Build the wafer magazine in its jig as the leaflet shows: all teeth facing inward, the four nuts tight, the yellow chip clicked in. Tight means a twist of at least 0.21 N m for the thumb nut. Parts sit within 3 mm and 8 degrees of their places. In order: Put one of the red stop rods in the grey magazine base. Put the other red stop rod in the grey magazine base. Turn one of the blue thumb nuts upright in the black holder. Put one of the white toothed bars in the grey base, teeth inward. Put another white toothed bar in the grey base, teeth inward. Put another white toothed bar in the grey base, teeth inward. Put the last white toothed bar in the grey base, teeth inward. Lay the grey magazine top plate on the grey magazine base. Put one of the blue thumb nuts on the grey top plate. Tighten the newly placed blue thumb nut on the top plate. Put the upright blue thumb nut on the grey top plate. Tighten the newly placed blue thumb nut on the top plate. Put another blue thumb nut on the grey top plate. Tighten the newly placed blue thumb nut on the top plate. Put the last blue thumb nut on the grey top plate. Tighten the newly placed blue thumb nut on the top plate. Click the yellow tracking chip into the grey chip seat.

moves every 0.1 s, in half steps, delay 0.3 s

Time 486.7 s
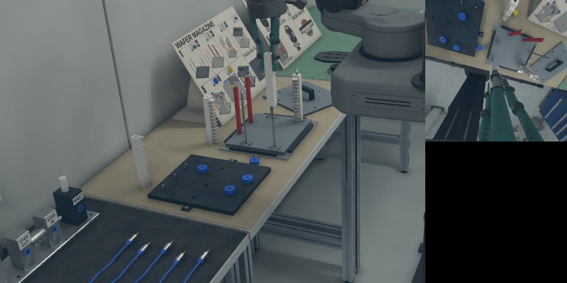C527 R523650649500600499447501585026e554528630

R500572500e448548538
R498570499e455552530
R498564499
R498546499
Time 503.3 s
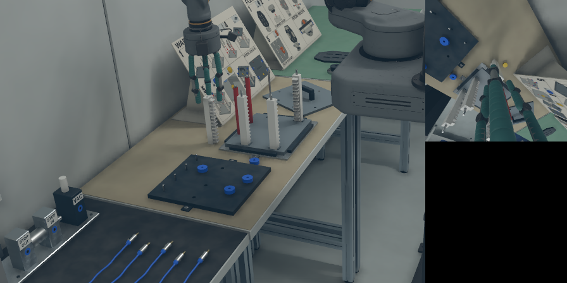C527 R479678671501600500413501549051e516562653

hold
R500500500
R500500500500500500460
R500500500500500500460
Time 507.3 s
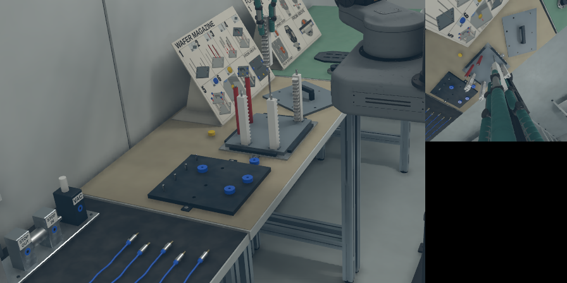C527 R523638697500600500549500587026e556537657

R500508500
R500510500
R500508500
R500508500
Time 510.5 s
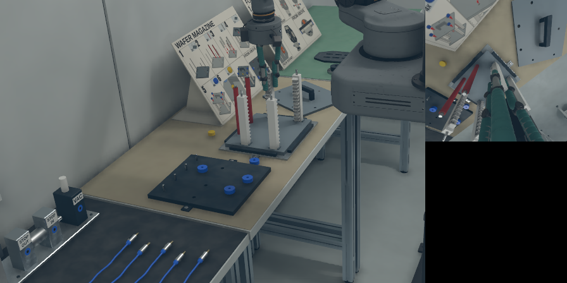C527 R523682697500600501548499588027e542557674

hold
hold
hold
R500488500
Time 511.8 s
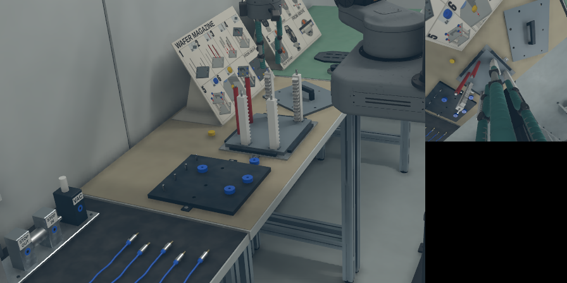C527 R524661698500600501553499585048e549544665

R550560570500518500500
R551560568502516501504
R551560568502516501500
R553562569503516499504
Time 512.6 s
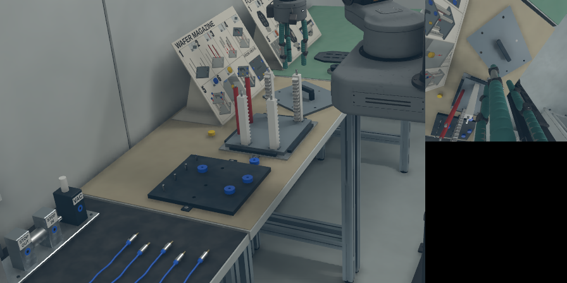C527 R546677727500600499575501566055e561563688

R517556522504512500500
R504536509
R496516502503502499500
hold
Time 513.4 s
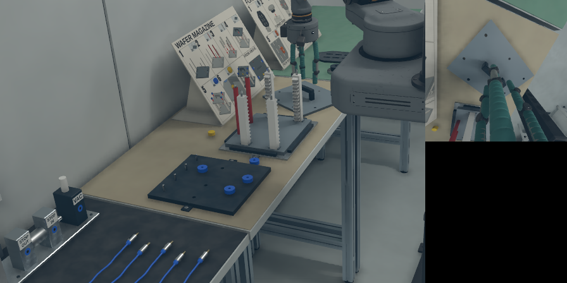C527 R554697739500600500585500553055e566584697

R497508501
R497518501499500502490
R497532501
R500542500500500500485
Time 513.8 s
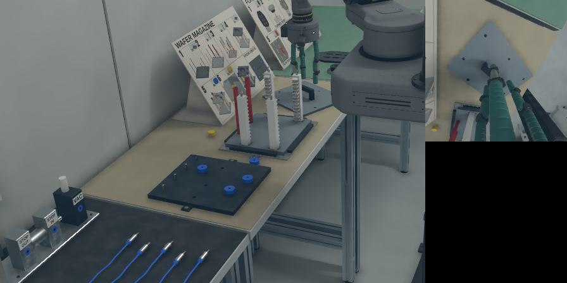C527 R555697739500600500585500553055e566584697

R500536500
R499522502
R500512500
hold
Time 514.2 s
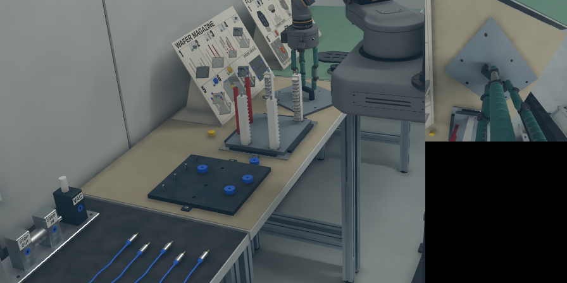C527 R554704739500600499585501553044e565590698

hold
R500498500500500500460
hold
R500500500
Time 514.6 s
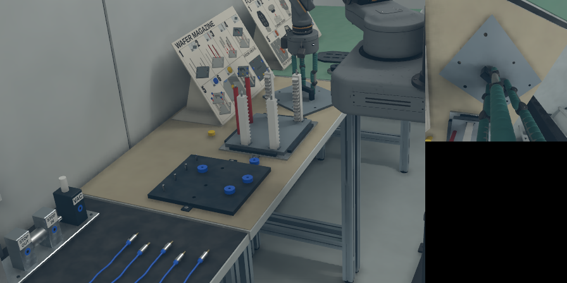C527 R554707740500600499585501553040e565592699

hold
hold
hold
hold
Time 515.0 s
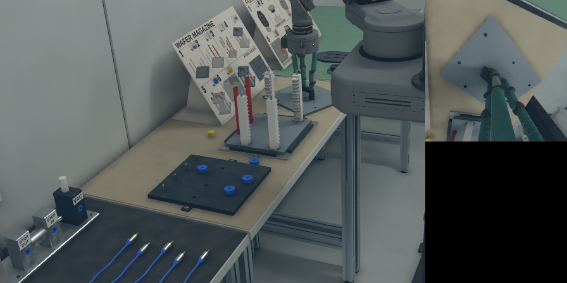C527 R554707740500600499585500553026e565592699

hold
hold
hold
R500488500
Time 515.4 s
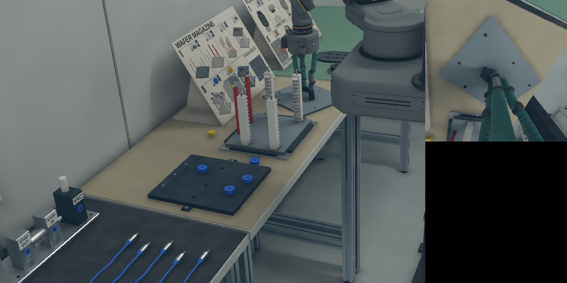C527 R554707740500600499585500553025e565592699

R500470500500502500500
R499438502502510501500
R500408500500518500500
R501392498500522500500
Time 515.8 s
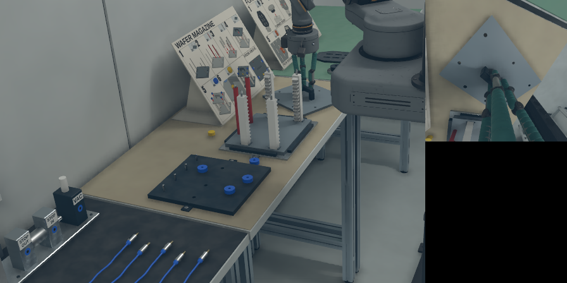C527 R554706740500600499585501553025e565592699

R500390496500524500500
R494390491500526500500
R490392482498526499500e504430467
R484396469498530499500
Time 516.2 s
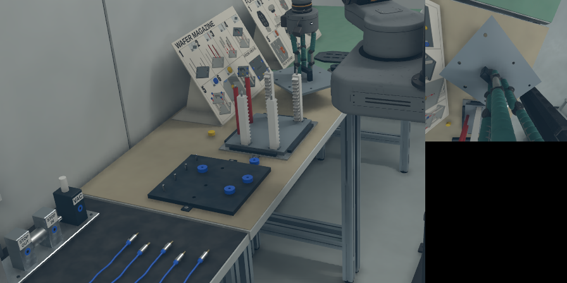C527 R554687740500600500591500541025e566578696

R479402456499532502500
R470416438499532502500
R463430424498532499500
R455448414498530499500
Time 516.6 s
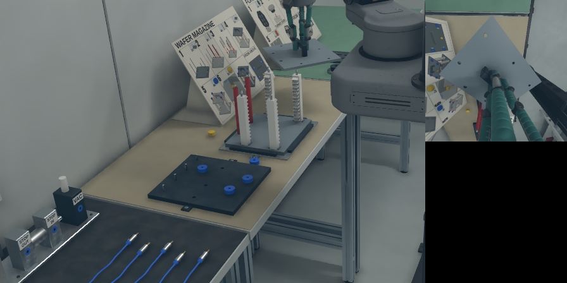C527 R552664735500600500598500520025e566561688

R452464408497528501500
R453478403497526501500
R451488402497526501500
R451496402498524499500
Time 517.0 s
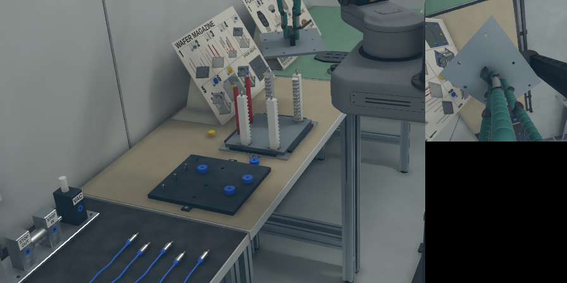C527 R544651718500600501600500497025e563546674

R451500402497524498500
R453504403497524501500
R453510406497526501500
R458522414497526501500
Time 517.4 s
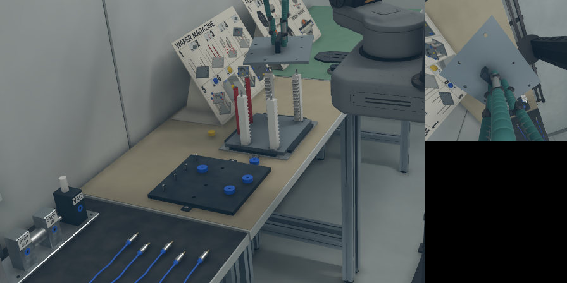C527 R533650697500600501597500477025e557537660

R464532427497524501500
R479534456498518499500
R493528481498510499500
R499514497
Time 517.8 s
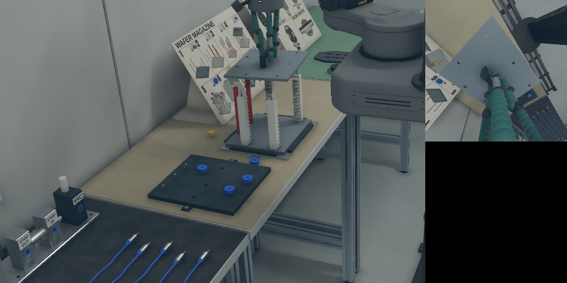C527 R523654678500600500591500459025e549535649

hold
hold
hold
hold
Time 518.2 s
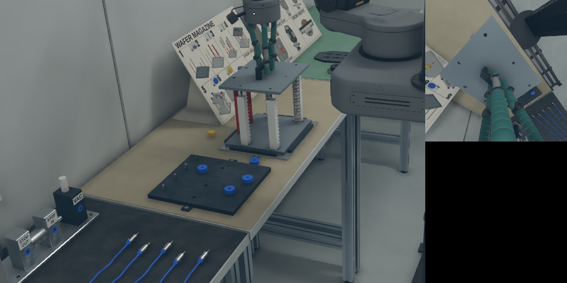C527 R521659674500600499588499453025e543536649

hold
R502498501
R500502500
R500506500502500501500
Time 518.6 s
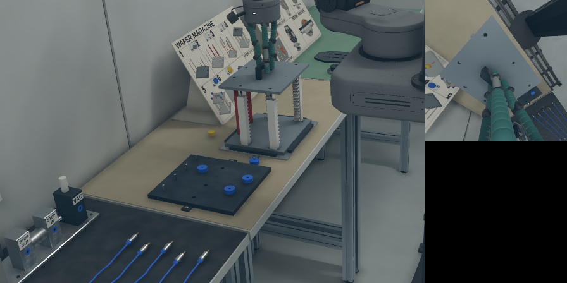C527 R521659674500600499588499453025e543536649

R500506500
R501506498
R501506498
R500508500
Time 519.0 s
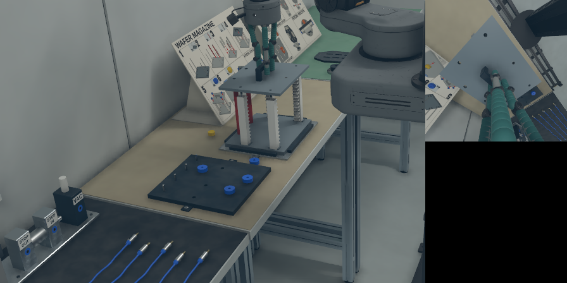C527 R521660674500600500588500453025e542537650

R500508500
R500506500
R501506498
R501508498
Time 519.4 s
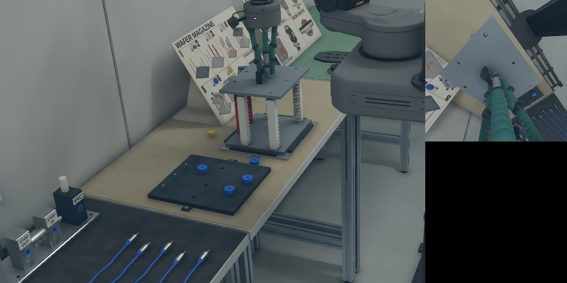C527 R521663674500600500588500453025e541538651

R501510498496500502500
R500510500
R502498501500500500500
R502498501498500499500
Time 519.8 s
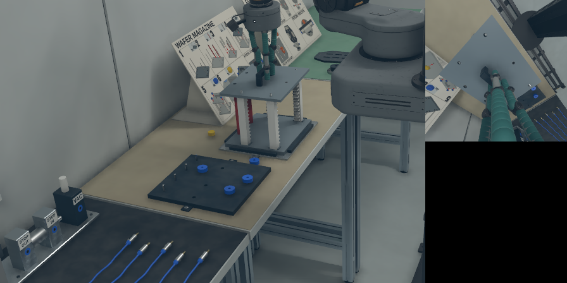C527 R521664674501600502588500453025e540538651

hold
hold
hold
hold
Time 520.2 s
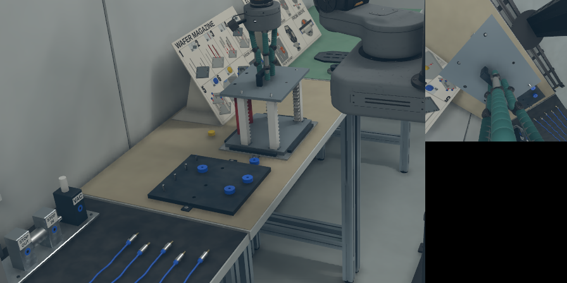C527 R521664674500600500588500453025e540538652

R500496500499500502500
hold
R501496498
hold
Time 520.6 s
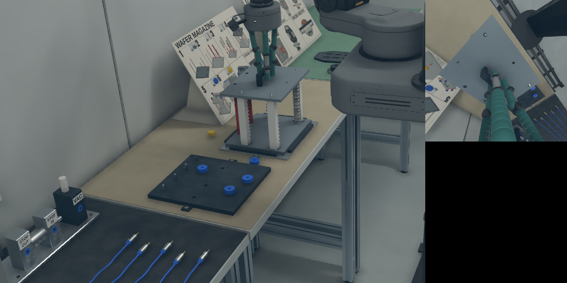C527 R521664674500600501588500453025e540539652

R498500499
R498504499
R500504500
hold
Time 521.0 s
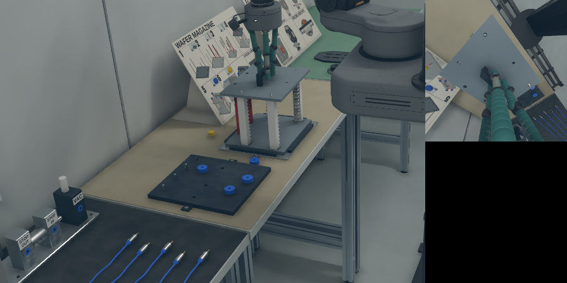C527 R521664674500600500588500453025e541538652

R500502500
hold
hold
R500498500500500500500
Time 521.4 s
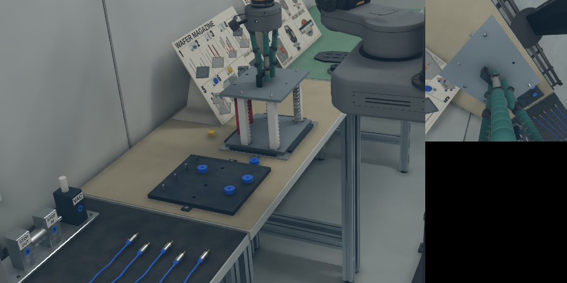C527 R521665674499600499588501453025e541539653

hold
hold
hold
R500500500500500500519
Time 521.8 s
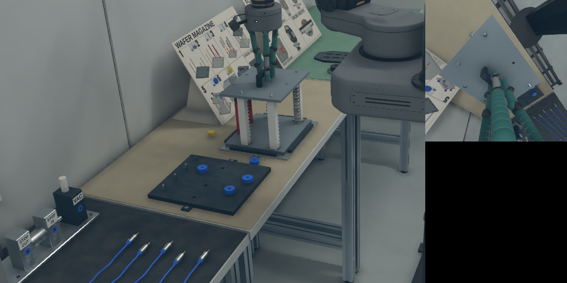C527 R521665674499600498588500453025e541539653

hold
hold
hold
hold
hold
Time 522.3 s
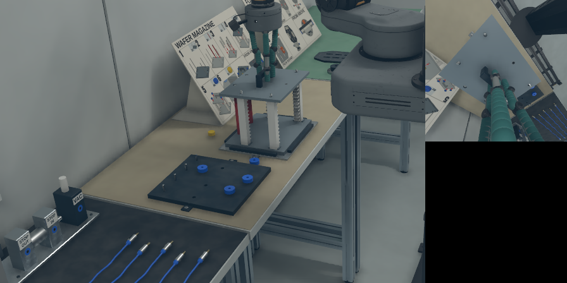C527 R521665674498600498588500453030e541539654

hold
hold
R501488498504500498500
R501472498504498498500
R498450496501488498500
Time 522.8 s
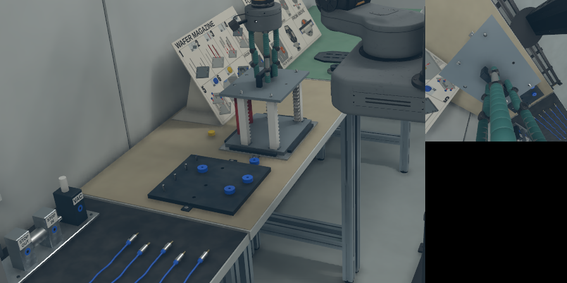C527 R521665674499600498588500453044e541539653

R494436494500472500500
R484444485500456500500
R472464473498444499500
R461482461499436497500
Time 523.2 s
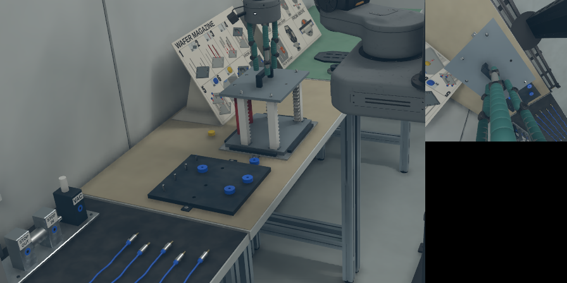C527 R521657673499600500591501459044e543536649

R455498455499438497500
R450512449500438500500
R445520446499438502500
R441528441499438502500
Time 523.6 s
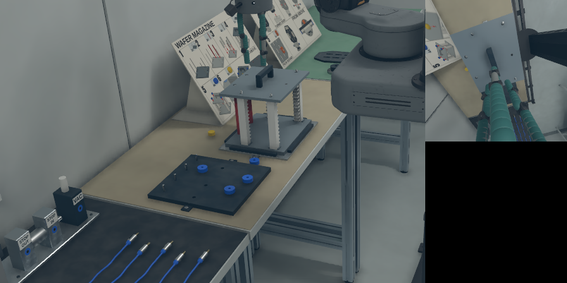C527 R514650667500600500600500501044e545533641

R437534439500438500500
R437540436500438500500
R437544436499438502500
R437548439499438502500
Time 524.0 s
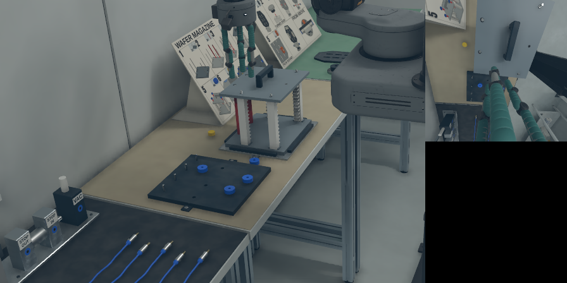C527 R502655655500600500589500546044e536535637

R441550441499438502500
R445554446499440502500
R450556449499440502500
R454560454499438502500
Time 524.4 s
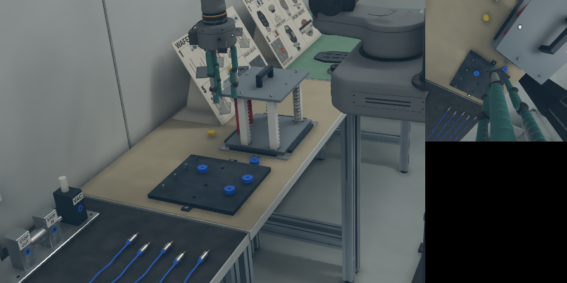C527 R488665641501600500558500582044e521541632

R459564460499438502500
R465572466499438502500
R471576472501438503500
R480576480501442503500
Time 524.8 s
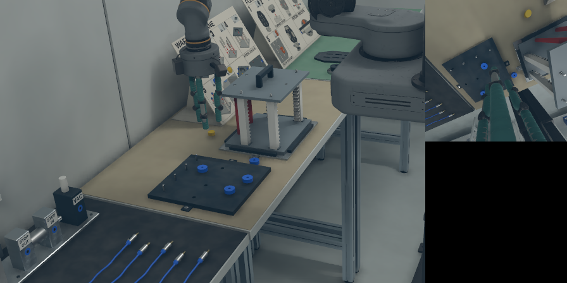C527 R478678630501600500514500599044e507551626

R487574487499448502500
R493556496499466502500
R497536501499480502500
R500516500
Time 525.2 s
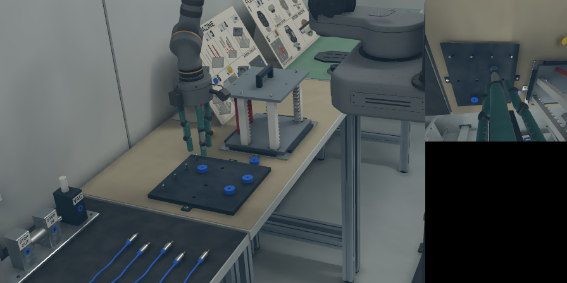C527 R472695624501600500469500595044e496565622

hold
R500500500502500501500
hold
R500500500
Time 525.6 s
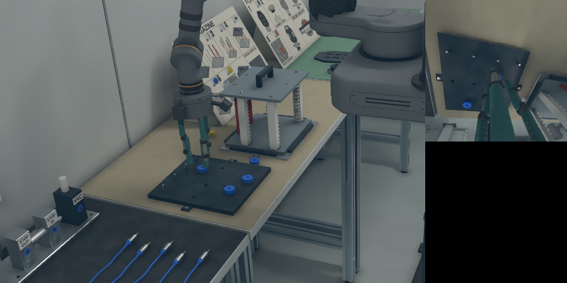C527 R471702624500600499456501590044e492573622

R502502501500500500497
R502512501
R502524501498500499495
R500530500
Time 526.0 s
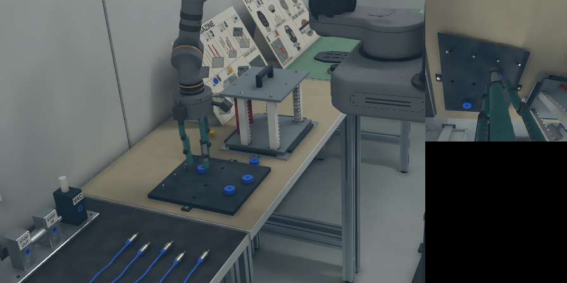C527 R471702624500600500456500590044e492573622

R502528501
R500516500
hold
hold
